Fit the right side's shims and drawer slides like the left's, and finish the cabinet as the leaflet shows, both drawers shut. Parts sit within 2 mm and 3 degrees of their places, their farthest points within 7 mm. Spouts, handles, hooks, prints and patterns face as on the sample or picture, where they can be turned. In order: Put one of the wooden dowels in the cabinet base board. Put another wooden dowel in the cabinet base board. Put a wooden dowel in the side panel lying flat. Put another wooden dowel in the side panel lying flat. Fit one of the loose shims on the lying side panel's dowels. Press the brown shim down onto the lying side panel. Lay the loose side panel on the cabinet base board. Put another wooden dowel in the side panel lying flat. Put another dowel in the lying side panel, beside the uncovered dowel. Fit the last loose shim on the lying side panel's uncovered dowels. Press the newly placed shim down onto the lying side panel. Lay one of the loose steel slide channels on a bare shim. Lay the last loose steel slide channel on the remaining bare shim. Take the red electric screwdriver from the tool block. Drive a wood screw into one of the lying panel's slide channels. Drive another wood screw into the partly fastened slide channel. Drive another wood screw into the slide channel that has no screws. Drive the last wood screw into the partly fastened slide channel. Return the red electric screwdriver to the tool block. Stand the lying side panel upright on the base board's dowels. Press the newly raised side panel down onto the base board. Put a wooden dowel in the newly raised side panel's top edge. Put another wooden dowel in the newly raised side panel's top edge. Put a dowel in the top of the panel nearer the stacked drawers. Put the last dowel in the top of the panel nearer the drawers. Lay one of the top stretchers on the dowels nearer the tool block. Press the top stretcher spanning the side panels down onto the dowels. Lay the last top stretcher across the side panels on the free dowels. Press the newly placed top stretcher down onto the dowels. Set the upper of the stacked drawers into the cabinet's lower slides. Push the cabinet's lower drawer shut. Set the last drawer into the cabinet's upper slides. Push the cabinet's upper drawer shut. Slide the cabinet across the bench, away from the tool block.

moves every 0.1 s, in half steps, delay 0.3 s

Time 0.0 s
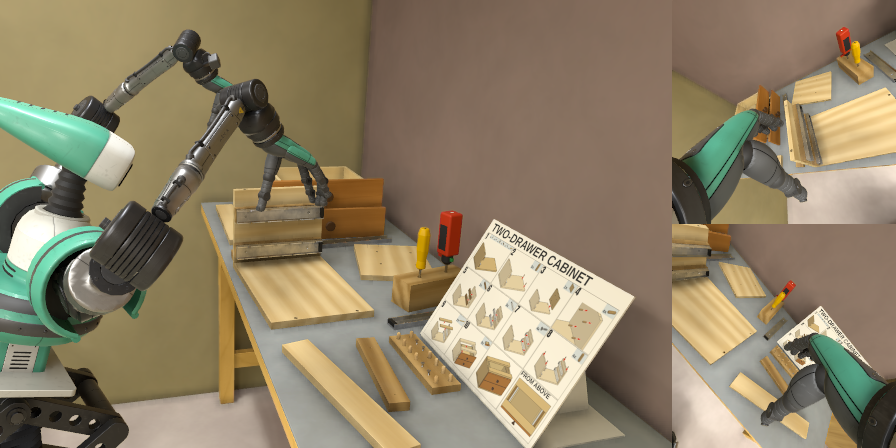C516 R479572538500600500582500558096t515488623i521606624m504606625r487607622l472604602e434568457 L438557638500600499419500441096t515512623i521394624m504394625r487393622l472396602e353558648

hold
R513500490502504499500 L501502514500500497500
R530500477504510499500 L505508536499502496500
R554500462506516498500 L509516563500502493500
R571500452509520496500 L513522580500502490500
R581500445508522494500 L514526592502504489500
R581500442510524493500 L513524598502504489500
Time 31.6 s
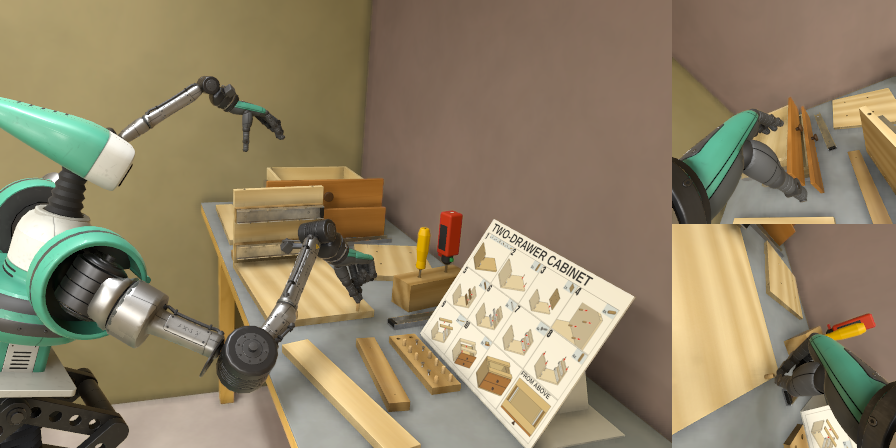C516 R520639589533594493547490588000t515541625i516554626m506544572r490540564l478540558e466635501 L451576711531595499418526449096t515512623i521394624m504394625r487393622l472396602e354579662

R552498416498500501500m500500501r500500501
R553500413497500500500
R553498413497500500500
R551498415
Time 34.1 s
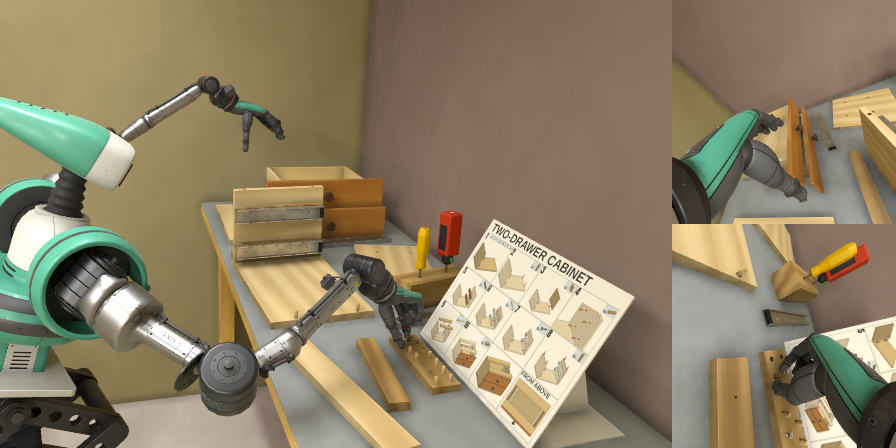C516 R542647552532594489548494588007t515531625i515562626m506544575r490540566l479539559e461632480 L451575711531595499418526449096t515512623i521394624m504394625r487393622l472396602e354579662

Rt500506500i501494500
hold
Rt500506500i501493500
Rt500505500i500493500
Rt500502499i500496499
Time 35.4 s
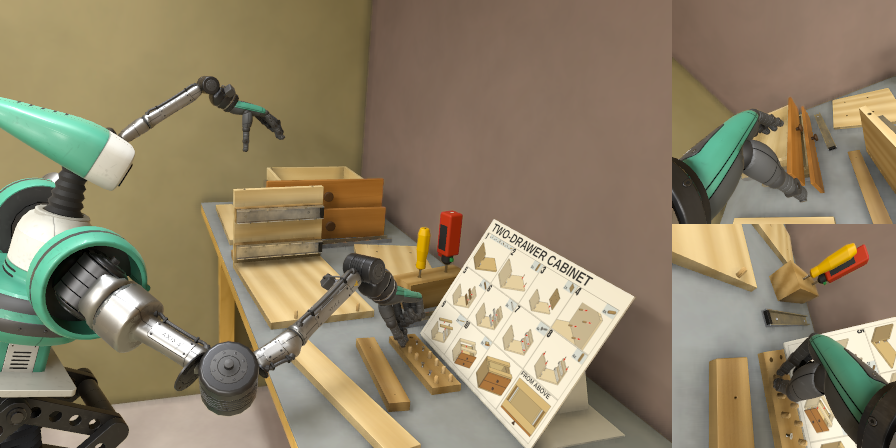C516 R542646552532594489548494588000t515535625i517553626m506544570r490540563l479539556e461632480 L451575711531595499418526449096t515512623i521394624m504394625r487393622l472396602e354579662

hold
Ri501497498m500500497
Ri501497498r500501499l500501499
hold
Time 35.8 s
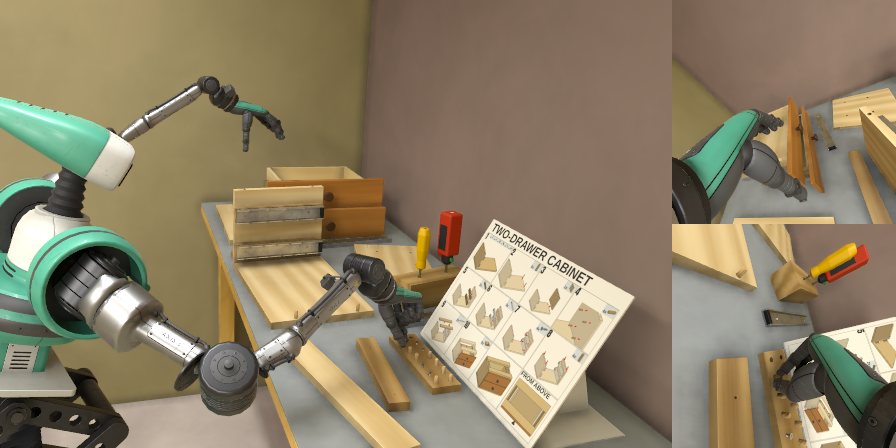C516 R542646552532594489548494588000t515535625i517553626m506544567r490540559l479540554e461632480 L451575711531595499418526449096t515512623i521394624m504394625r487393622l472396602e354579662

hold
Ri500497498r499501499
R500494500
R500470500
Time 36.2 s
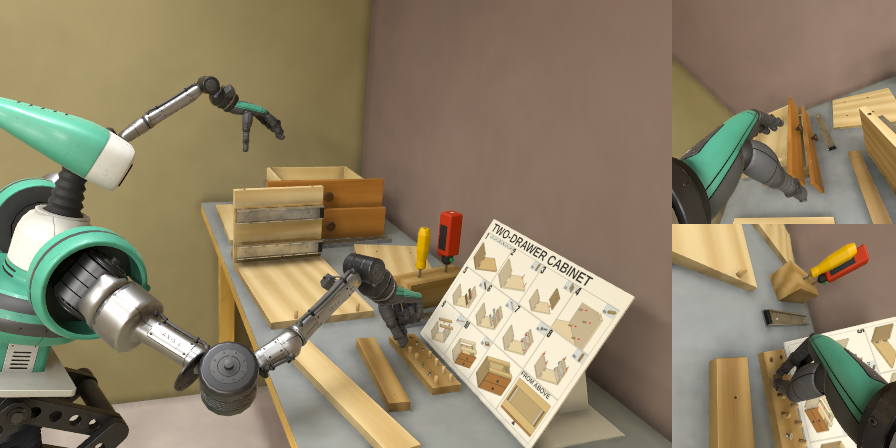C516 R542646552532594489548494588000t515535625i517553626m506544565r490541558l478541552e461632480 L451575711531595499418526449096t515512623i521394624m504394625r487393622l472396602e354579662

R496450511500496500500
R482450543500486500500
R470464577500478500500
R465472596500474500500t502510497i500497498
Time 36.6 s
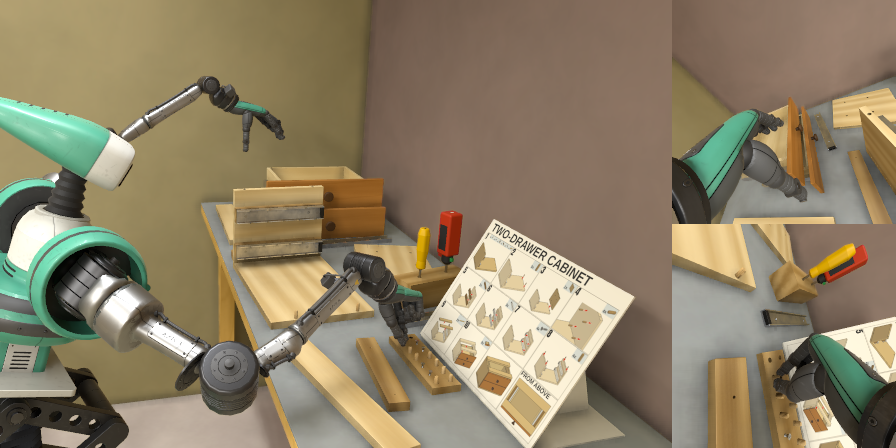C516 R542641552532594490547494588000t515535625i517553626m506544565r490542557l478541552e462631481 L451575711531595499418526449096t515512623i521394624m504394625r487393622l472396602e354579662

R464474602500472500500
R462474603500470500500
R461476601502468499500
R461476601502470499500
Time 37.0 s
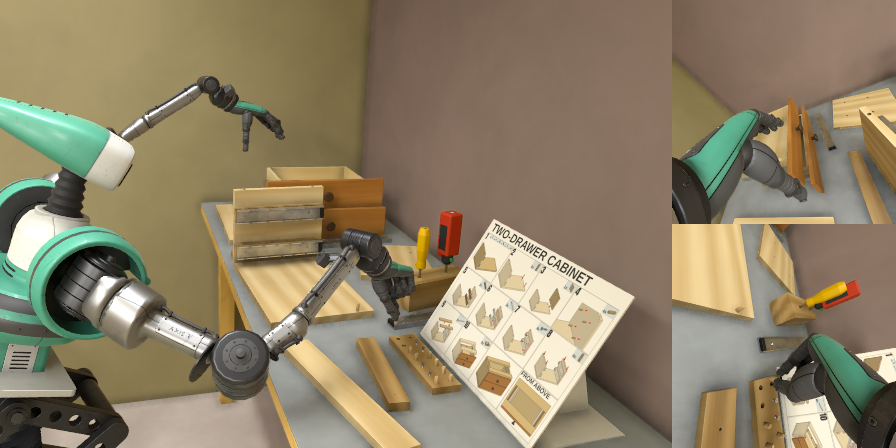C516 R536636568533594494533494594000t515535625i516553626m506544565r490542557l478541552e466630493 L451576711531595499418526449096t515512623i521394624m504394625r487393622l472396602e354579662

R461476601501470502500
R462476603500470500500
R463478597502472499500
R468480584502476499500
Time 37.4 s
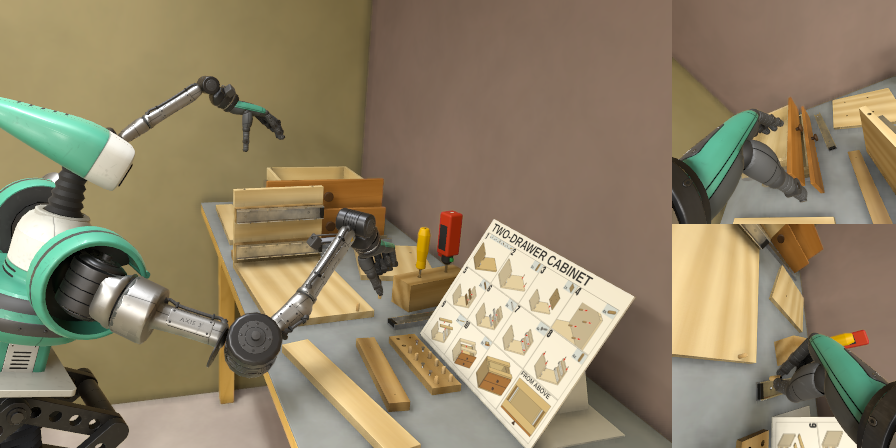C516 R529631589534594502512494599000t515535625i516553626m506544565r490542557l478541552e469627509 L451575711531595499418526449096t515512623i521394624m504394625r487393622l472396602e354579662

R477484562502482499500
R488492531500490500500
R496498508
hold
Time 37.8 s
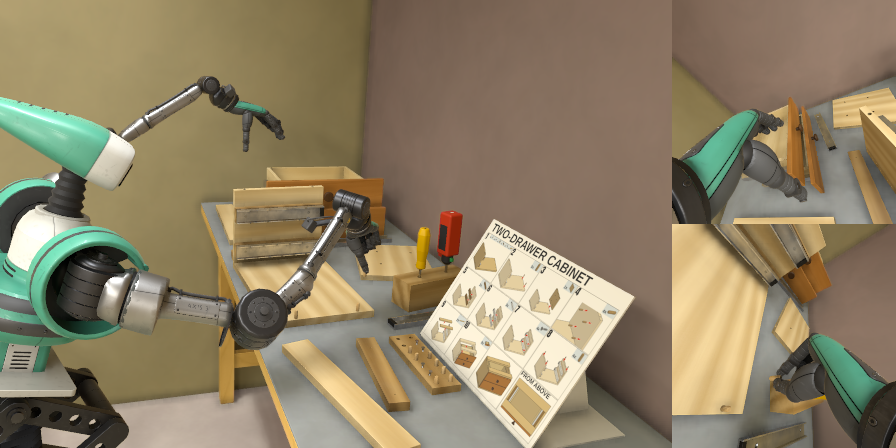C516 R522626609533594508493494600000t515535625i516553626m506544565r490542557l478541552e468623523 L451576711531595499418526449096t515512623i521394624m504394625r487393622l472396602e354579662

hold
hold
B503501501
B507502503
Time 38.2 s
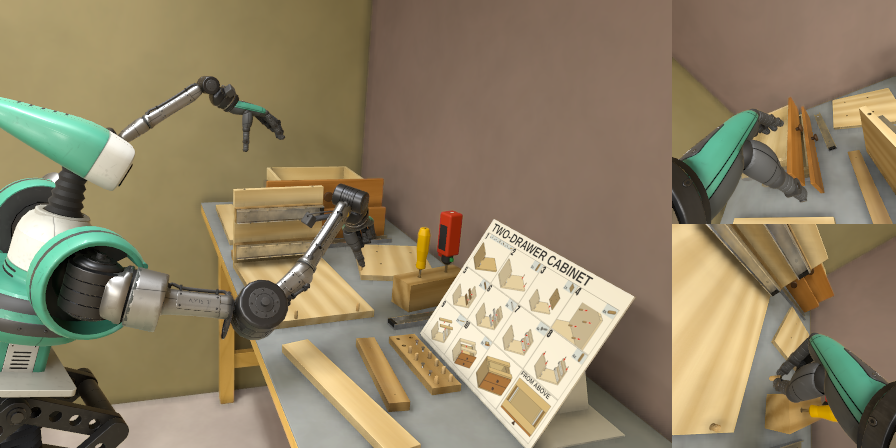C516 R521626611533594509491494599000t515535625i516553626m506544565r490542557l478541552e468622524 L451575711531595499418526449096t515512623i521394624m504394625r487393622l472396602e354579662

B512503506
B515504508
B519505509
B523506510
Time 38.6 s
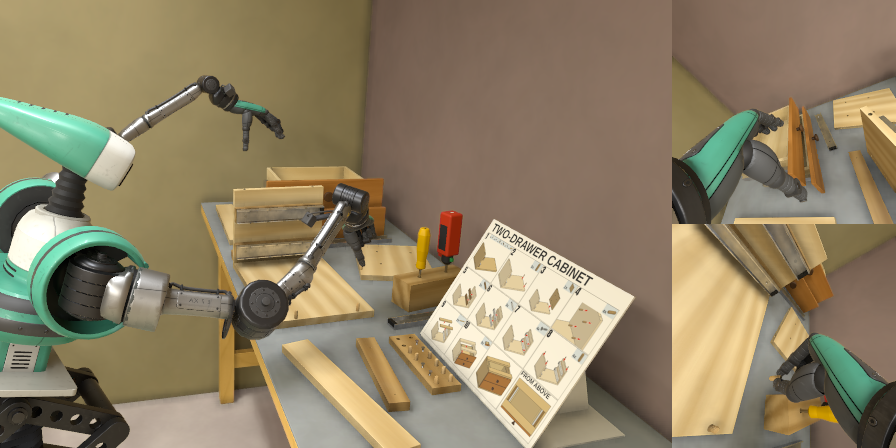C516 R521625613533594509490494599000t515535625i516553626m506544565r490542557l478541552e470622527 L451575713531595499418526449096t515512623i521394624m504394625r487393622l472396602e354579664

B527507512
B530508514
B532509515
B533510516
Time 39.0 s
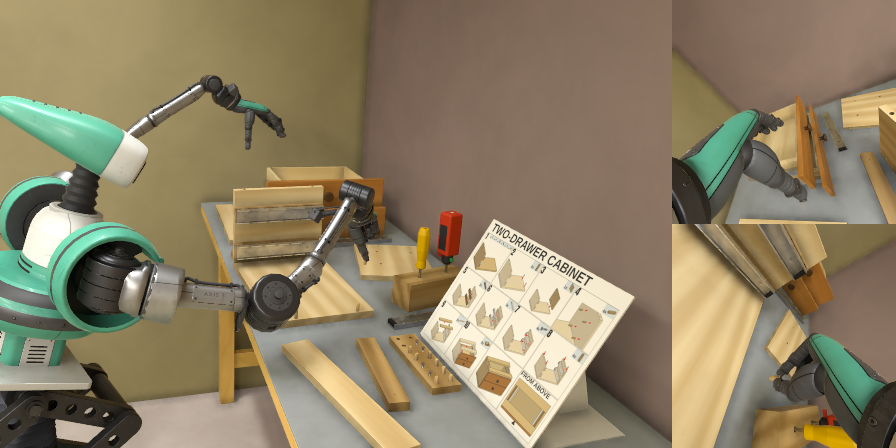C516 R525626627532594510487494599000t515535625i516553626m506544565r490542557l478541552e476622538 L452575724531595500420526446096t515512623i521394624m504394625r487393622l472396602e357579672

B534510517
B536510517
B536510517
B536510517
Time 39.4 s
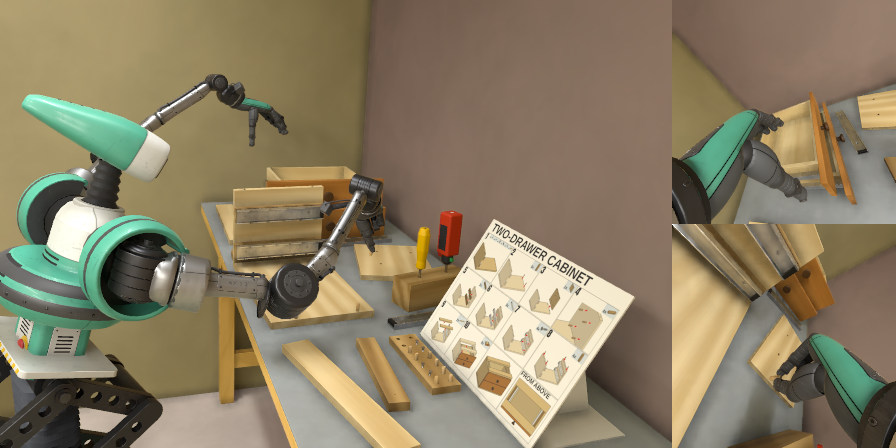C516 R530626646532594511482494598000t515535625i516553626m506544565r490542557l478541552e485622555 L452576740531595501422526443096t515512623i521394624m504394625r487393622l472396602e359579683

B535509517
B534509516
B531509515
B529508514
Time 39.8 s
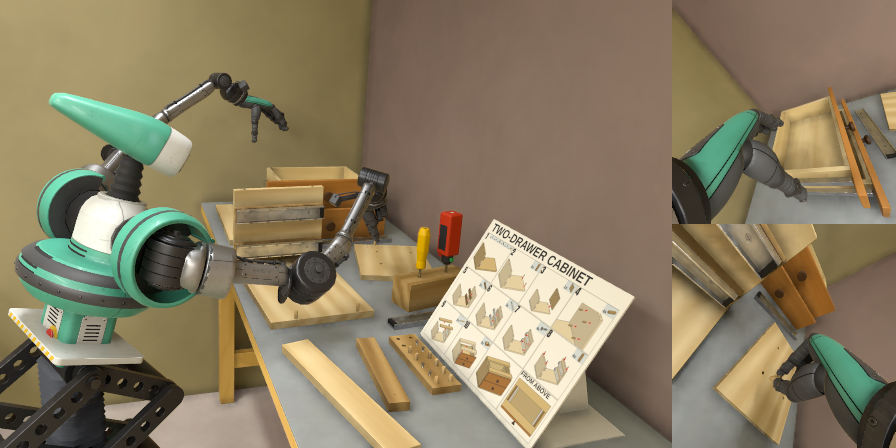C516 R534626665531594513478494597000t515535625i516553626m506544565r490542557l478541552e494622574 L452576755531595503425526439096t515512623i521394624m504394625r487393622l472396602e362579696

B526507512
B523506511
B519505509
B515504507
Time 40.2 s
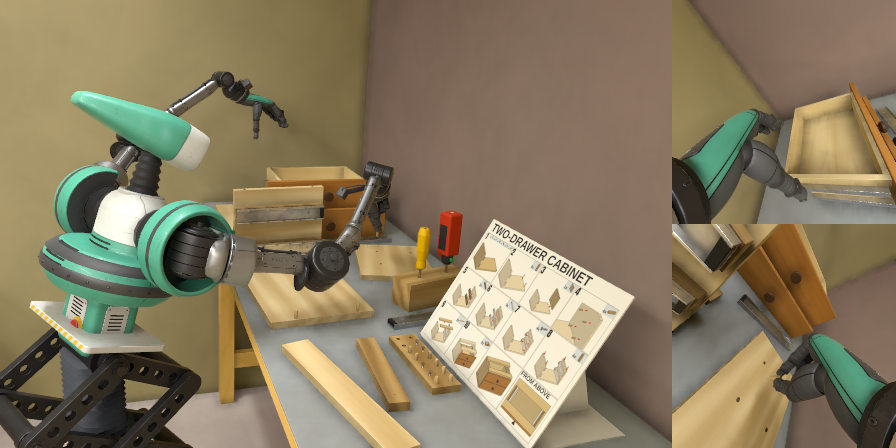C516 R537626685531594514474494596000t515535625i516553626m506544565r490542557l478541552e500622590 L451576772531595504428526436096t515512623i521394624m504394625r487393622l472396602e363579706

B511503505
B507502503
hold
hold
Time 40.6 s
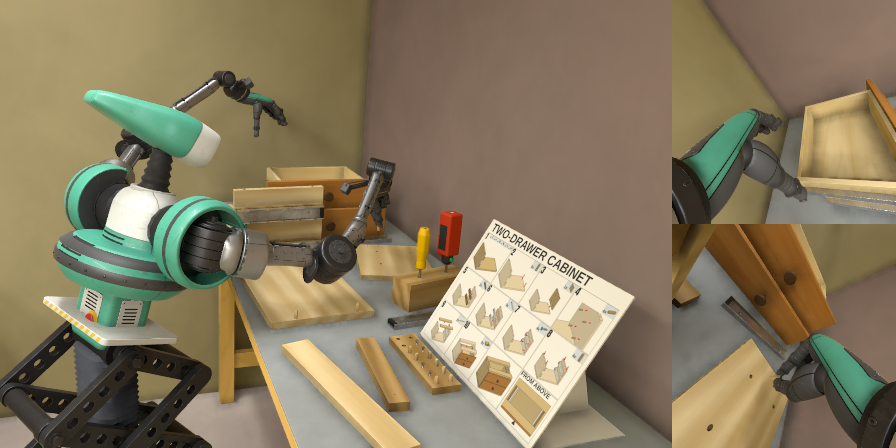C516 R538626694530594515472494596000t515535625i516553626m506544565r490542557l478541552e503622599 L450576779530595505429526434096t515512623i521394624m504394625r487393622l472396602e364579712

hold
hold
hold
hold
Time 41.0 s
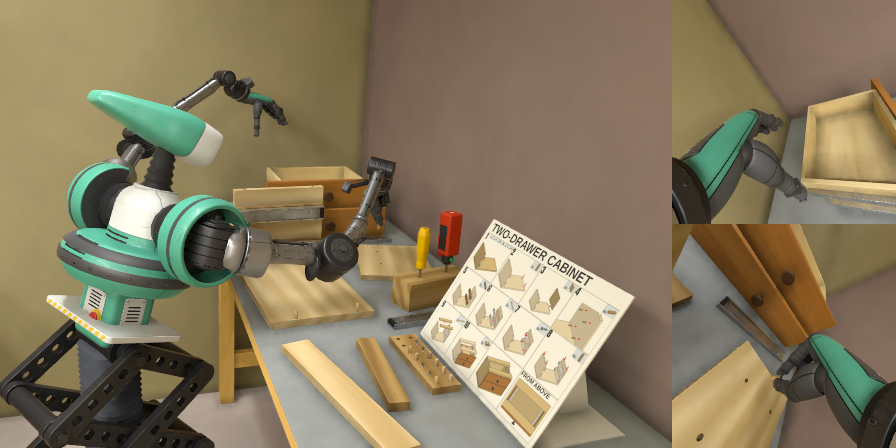C516 R538626695530594515471494596000t515535625i516553626m506544565r490542557l478541552e503622600 L450575780531595505429526434096t515512623i521394624m504394625r487393622l472396602e364579713

Re506490491
R497496500e513474480
Re518464474
Re517462472
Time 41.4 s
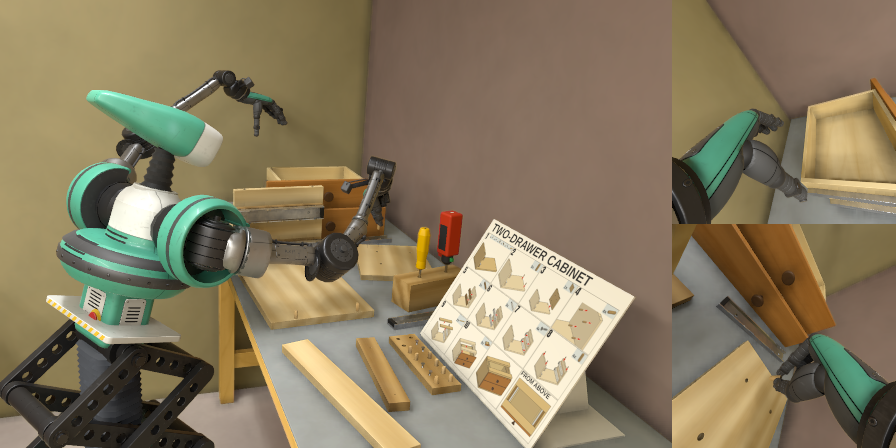C516 R538626695530594515471494596000t515535625i516553626m506544565r490542557l478541552e504622599 L450576780530595505429526434096t515512623i521394624m504394625r487393622l472396602e364579713

Re514462475
R498498501e512458479
R498498501500498500500e508458481
Re507460482
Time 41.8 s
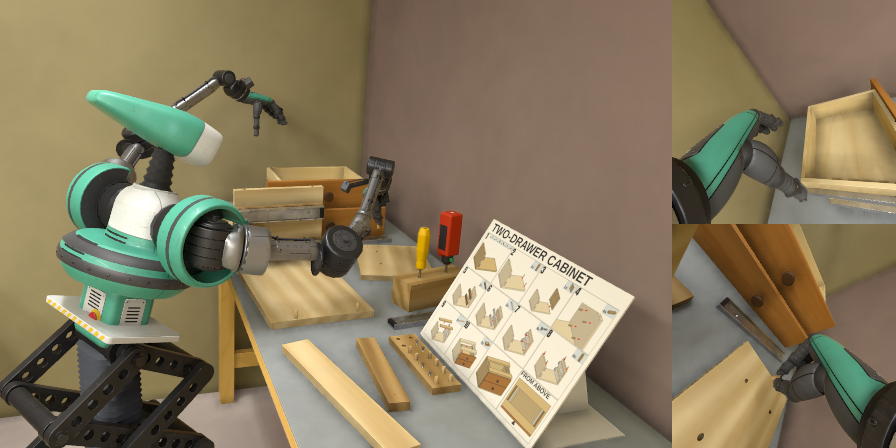C516 R538626695530594515472494596000t515535625i516553626m506544565r490542557l478541552e507614594 L450576780531595505429526434096t515512623i521394624m504394625r487393622l472396602e364579713

Re505458484
R499500498
Re501484492
hold
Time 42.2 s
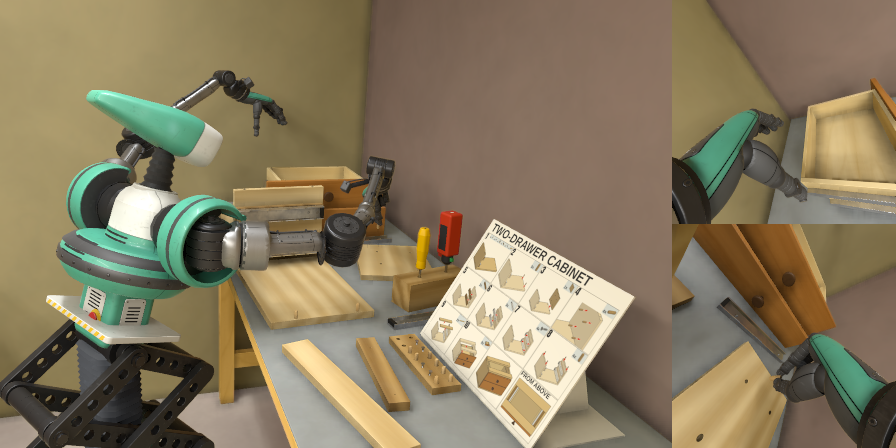C516 R538626695530594515471494596000t515535625i516553626m506544565r490542557l478541552e508605590 L450576780531595505429526434096t515512623i521394624m504394625r487393622l472396602e364579713

hold
hold
R500504500
R500512500
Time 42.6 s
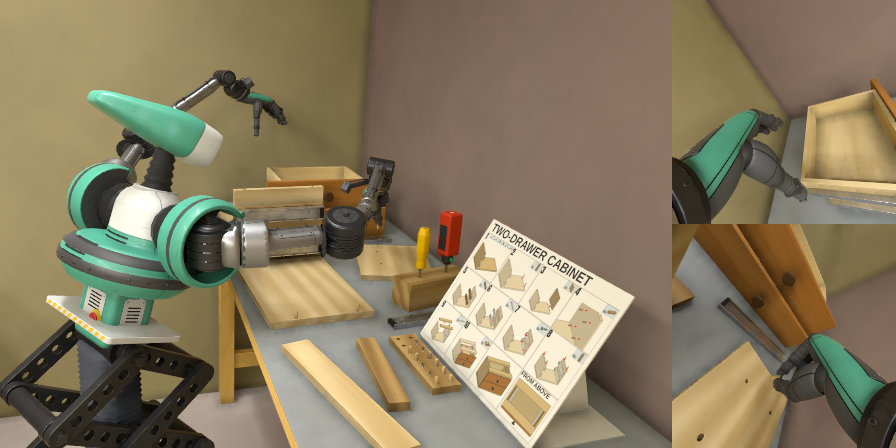C516 R538626695530594515471494596000t515535625i516553626m506544565r490542557l478541552e509603589 L450575780531595505429526434096t515512623i521394624m504394625r487393622l472396602e364579713

R502518499
R503522500
R503530500t503510497i501498498
R501536502
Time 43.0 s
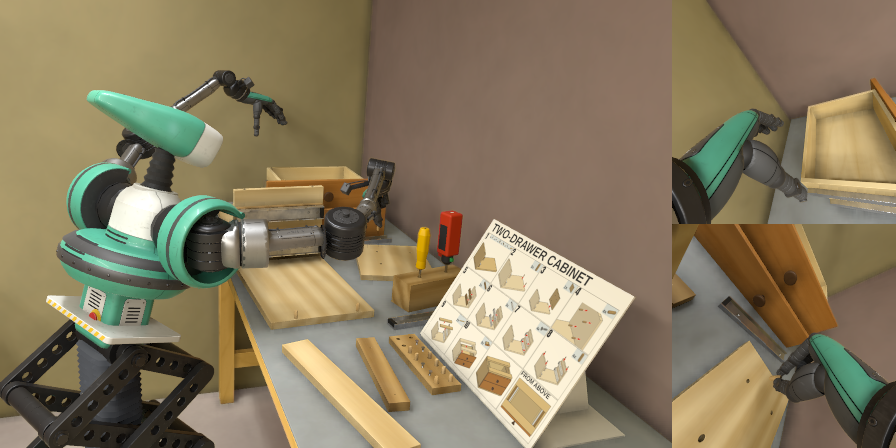C516 R538628695530594515471494596000t515535625i516553626m506544565r490542557l478541552e509604589 L450575780531595505429526434096t515512623i521394624m504394625r487393622l472396602e364579713

R501540502i501495497
R500538500
R500534497
R500526497
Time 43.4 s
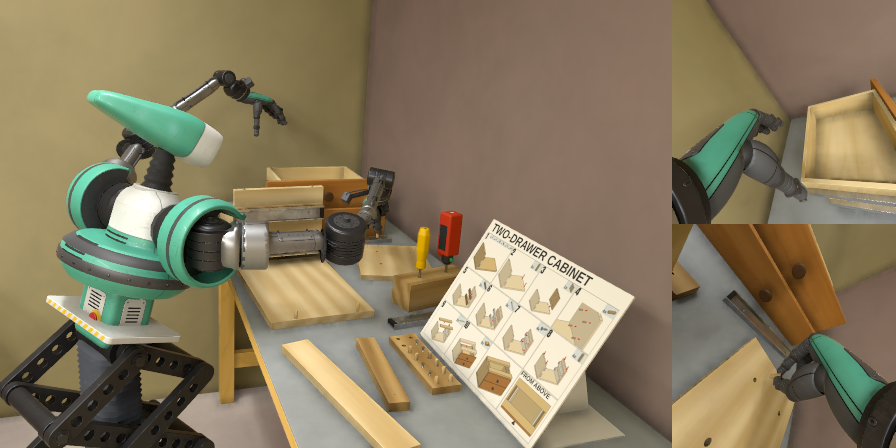C516 R539635696530594515471494596000t517538624i516556626m506544565r490542557l478541552e509608589 L450576780531595505429526434096t515512623i521394624m504394625r487393622l472396602e364579713

Rt500507498i501492498
R500504500
hold
hold
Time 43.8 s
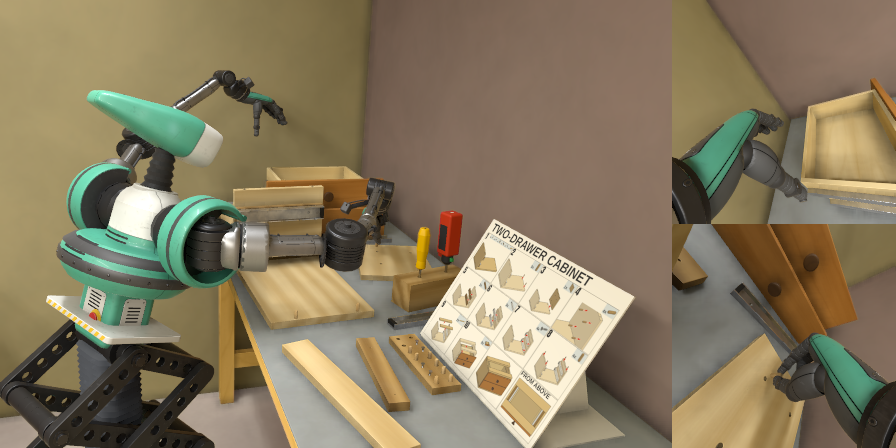C516 R539641695530594515471494596000t517538624i516556626m506544565r490542557l478541552e509610588 L450575780531595505429526434096t515512623i521394624m504394625r487393622l472396602e364579713

R502504496504502502500
R504510495508502504500
R504512495505500504500
R502506499t499507498
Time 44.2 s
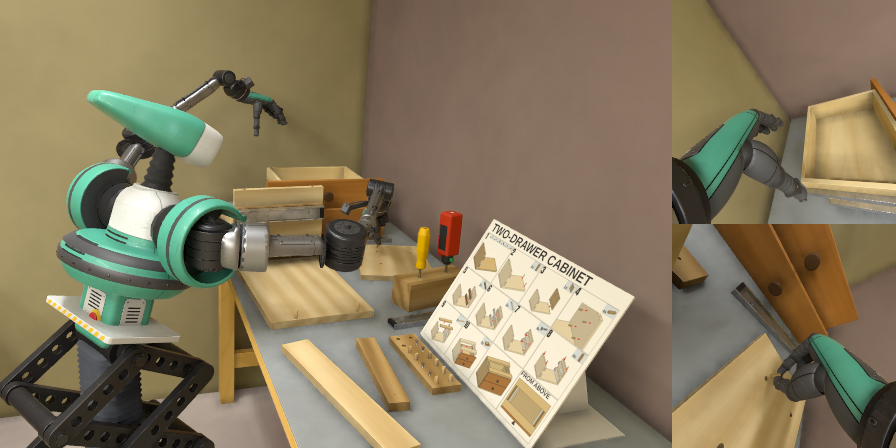C516 R539641695530594516472493596000t516538624i516556626m506544565r490542557l478541552e509611587 L450575780531595505429526434096t515512623i521394624m504394625r487393622l472396602e364579713

R500502500
hold
hold
hold
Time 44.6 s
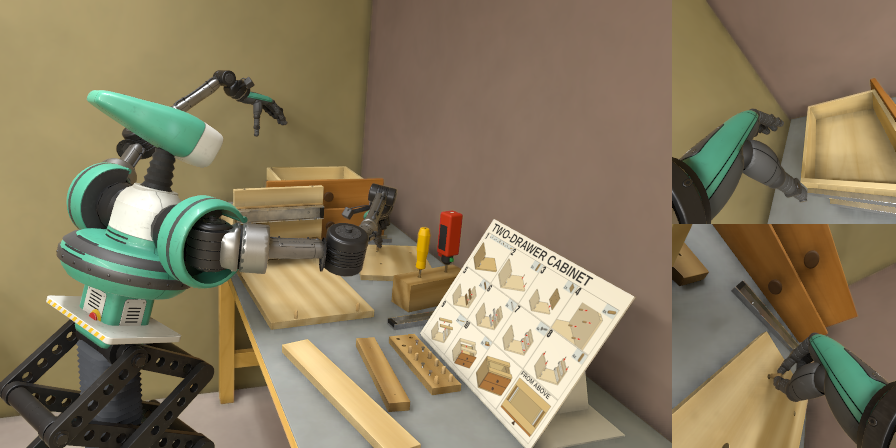C516 R539643695528594518472490595000t515537624i516556626m506544565r490542557l478541552e509612586 L450576780531595505429526434096t515512623i521394624m504394625r487393622l472396602e364579713

R502500499
hold
hold
R499500498
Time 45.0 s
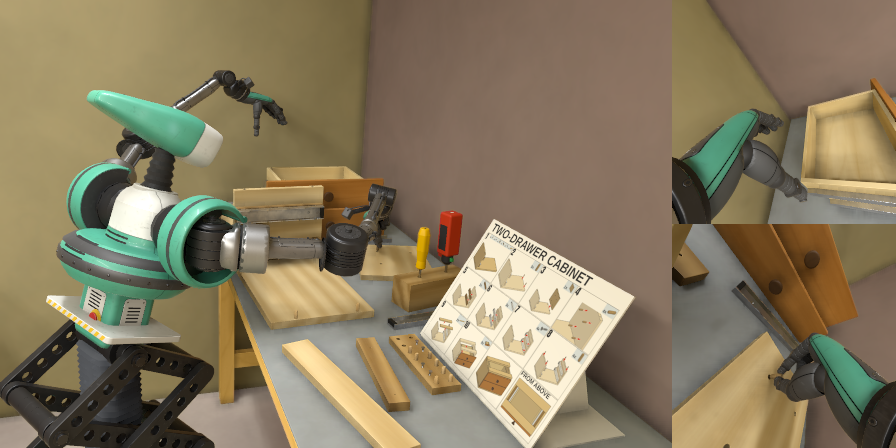C516 R540643695528594518472490595000t515538624i516556626m506544565r490542557l478541552e509612586 L450575780531595505429526434096t515512623i521394624m504394625r487393622l472396602e364579713

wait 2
R500500500497498500500
R498502501
R498504501
hold
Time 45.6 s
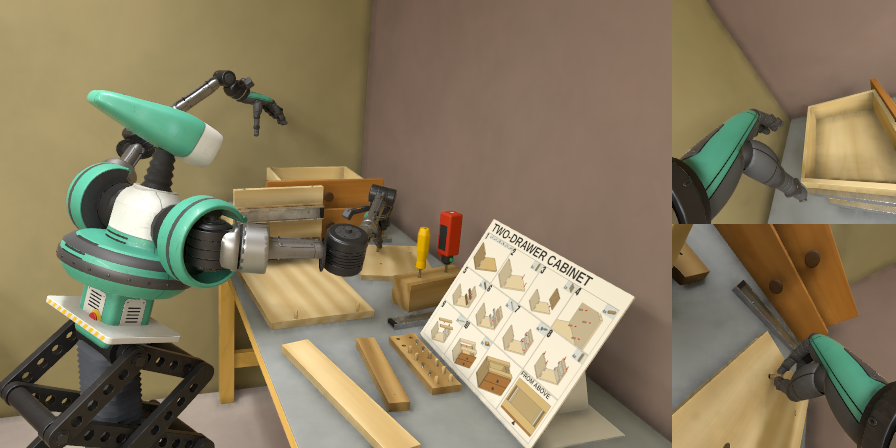C516 R540643695528594517471491595000t515538624i516556626m506544565r490542557l478541552e509612586 L450575780531595505429526434096t515512623i521394624m504394625r487393622l472396602e364579713

R500502500
hold
hold
hold
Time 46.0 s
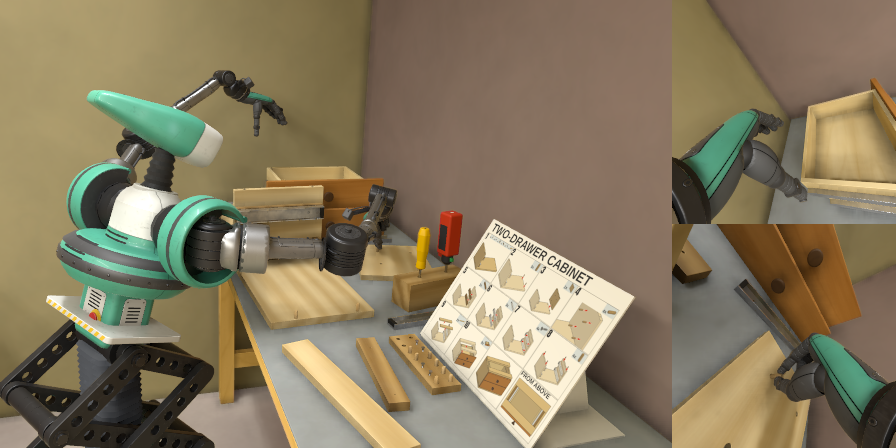C516 R540644695528594517471492595000t515538624i516556626m506544565r490542557l478541552e509612587 L450575780531595505429526434096t515512623i521394624m504394625r487393622l472396602e364579713

R499500498
hold
hold
R500500500
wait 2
R500502500
R500506500
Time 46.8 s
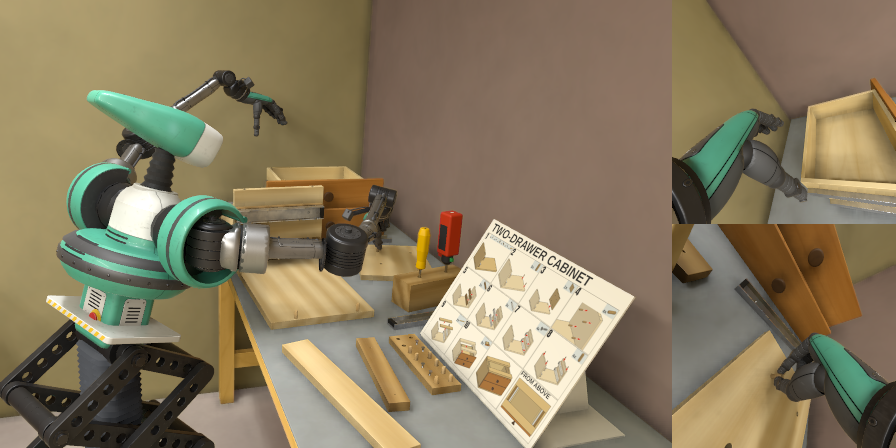C516 R539645695528594517471492595000t515538624i516556626m506544565r490542557l478541552e509613587 L450575780531595505429526434096t515512623i521394624m504394625r487393622l472396602e364579713

R499508498
R499508498
hold
R502506499
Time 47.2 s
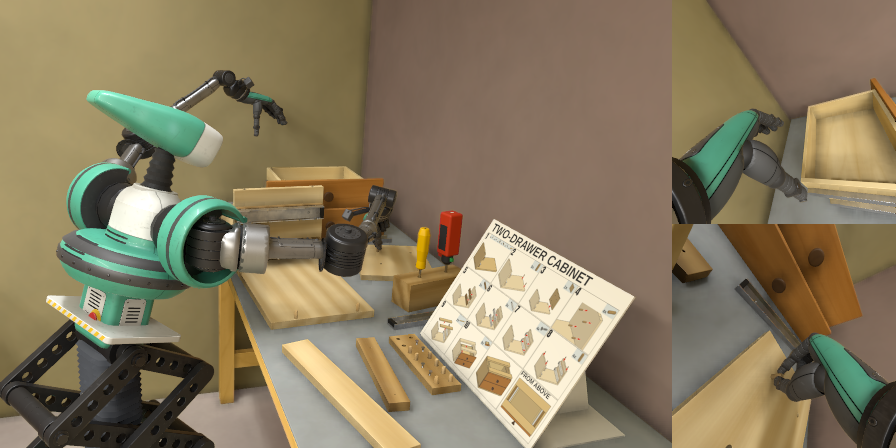C516 R539645695528594517471492595000t515538624i516556626m506544565r490542557l478541552e509613586 L450575780531595505429526434096t515512623i521394624m504394625r487393622l472396602e364579713

hold
Rt501505499i502491497
Ri501492497
R500500500t500503499i501493498m500500501r500500501
R502496499i501494498m500500502l500500501
R502492499t501503499i501495498m500500502r500500502l501499502
R502486499m500500502r500500502
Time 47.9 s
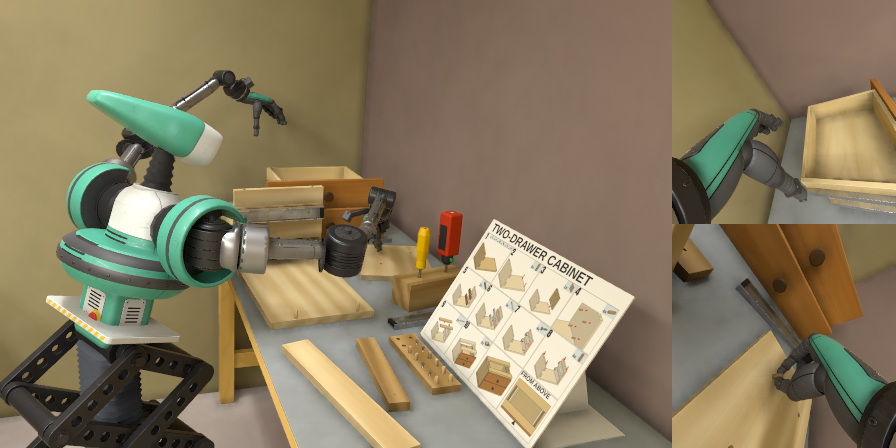C516 R539645695528594517471491595000t514537624i516556626m506544565r490542558l478541552e509613586 L450576780531595505429526434096t515512623i521394624m504394625r487393622l472396602e364579713

R499478498t500502500i501496499m500500502r500499502l501499502e500486500
R499476498m500500502r500499502e500484500
R499486498m500500502l500500502
Rt500501500m500500502r500500501
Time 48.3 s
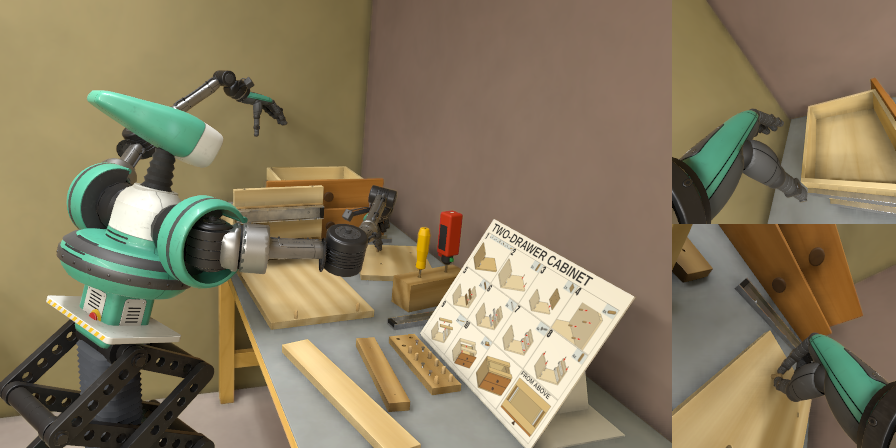C516 R540643695528594517471492595000t515538624i517554625m506544567r490541560l479540554e509612587 L450575780531595505429526434096t515512623i521394624m504394625r487393622l472396602e364579713

Rr500500501l500500501
Rr500500501
Ri499499500m500500501
Re498514501
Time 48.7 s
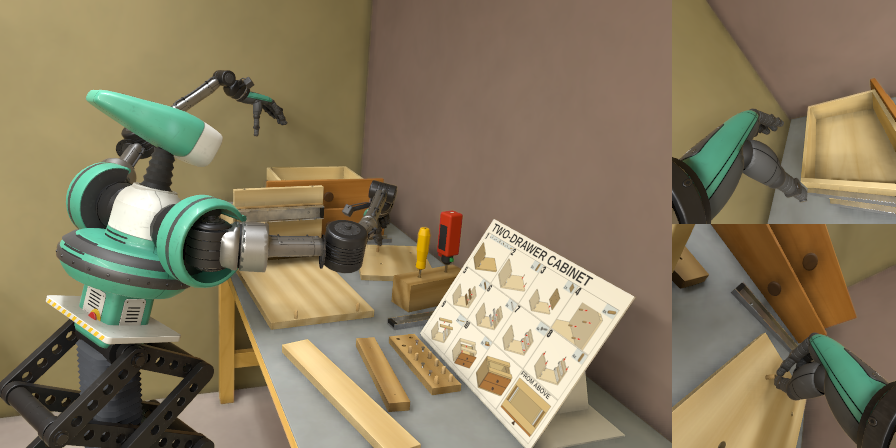C516 R540642695528594517471492595000t515539624i517553625m506544570r490541562l478540556e509611587 L450576780530595505429526434096t515512623i521394624m504394625r487393622l472396602e364579713

Ri500498500e496528505
R500500500t500502500e494534509
Re493534510
Ri500498499r500500501l501500501e493534510
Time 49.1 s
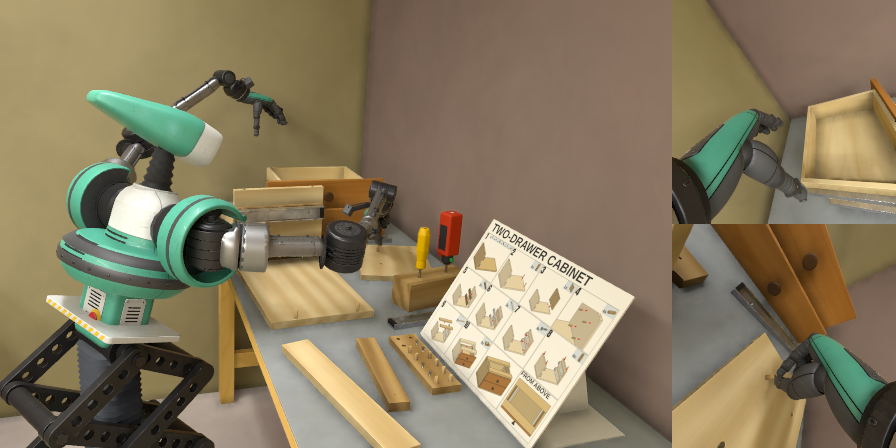C516 R539641695528594517471492595000t515539624i516552625m506544571r490541562l478540556e509613587 L450575780531595505429526434096t515512623i521394624m504394625r487393622l472396602e364579713

Rt500503499i500497499
R502500499
hold
hold
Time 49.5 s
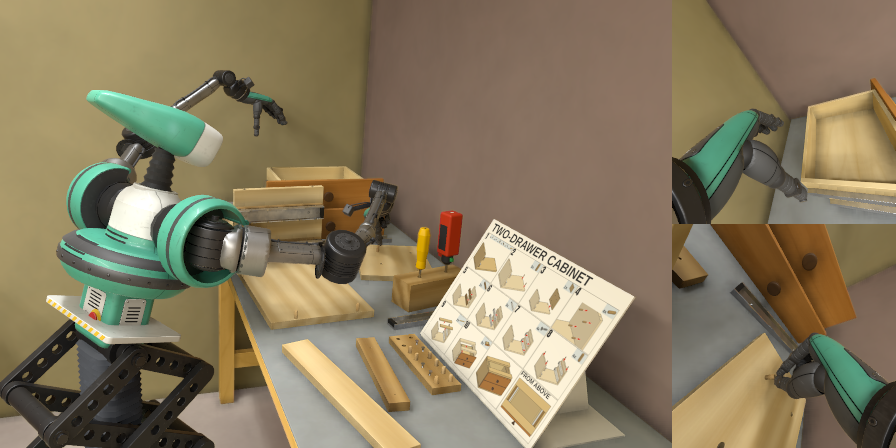C516 R539641695528594517471492595000t515539625i517552625m506544571r490541563l479540557e508619589 L450576780531595505429526434096t515512623i521394624m504394625r487393622l472396602e364579713

hold
R500474500500502500500
R500446500500504500500
R498426501500506500500
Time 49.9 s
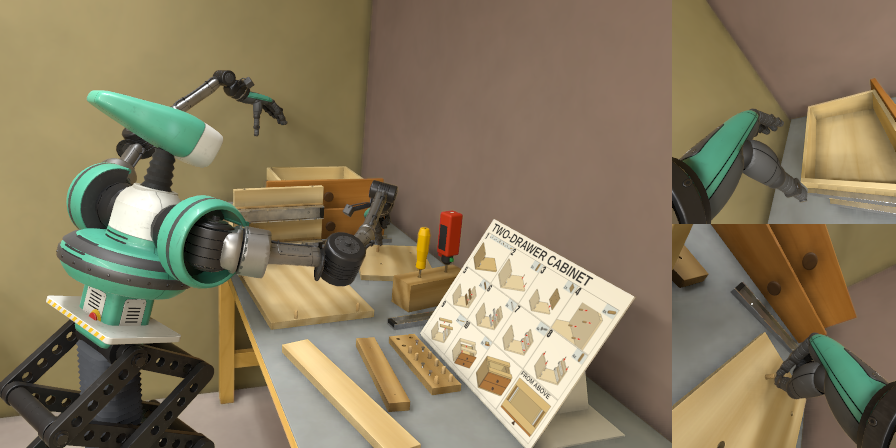C516 R540641695528594517471492595000t515540624i517552625m506544571r490541563l479540557e508619589 L450575780531595505429526434096t515512623i521394624m504394625r487393622l472396602e364579713

R497450500
hold
hold
R500478500500502500500
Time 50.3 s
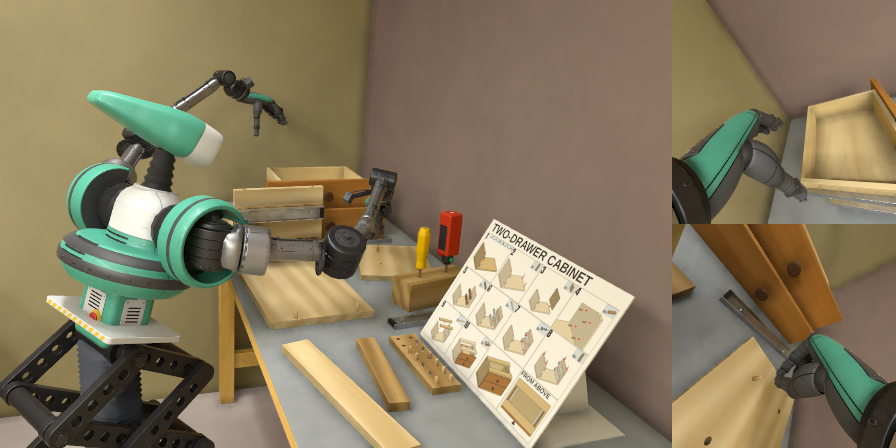C516 R539630695529594516474492596000t515540624i517552625m506544571r490541563l479540557e508614591 L450575780531595505429526434096t515512623i521394624m504394625r487393622l472396602e364579713

R500450500500504500500
R500416500500506500500
R502400499500508500500
R502390493500512500500
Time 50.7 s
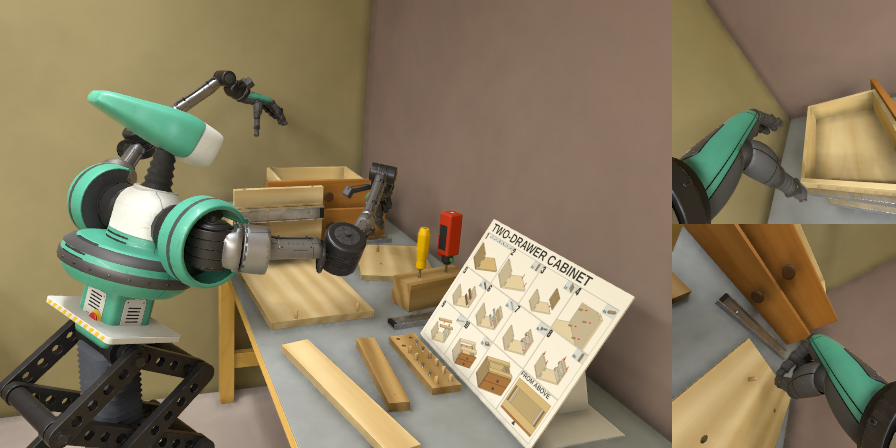C516 R540626695529595515475492596000t515540624i517552625m506544571r490541563l479540557e508612592 L450576780530595505429526434096t515512623i521394624m504394625r487393622l472396602e364579713

R504394482500514500500
R510402463499518498500
R517416440499520498500e505458466
R525440419499522498500
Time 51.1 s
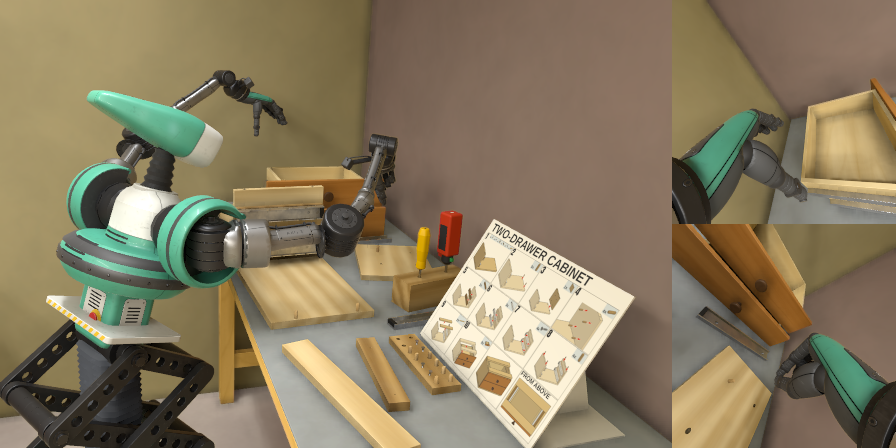C516 R540604693530595513482492598000t515540624i517552625m506544571r490541563l479540557e506602596 L450576780531595505429526434096t515512623i521394624m504394625r487393622l472396602e364579713

R528462404500522500500
R531484397500522500500
R531494394500522500500
R531498394500522500500
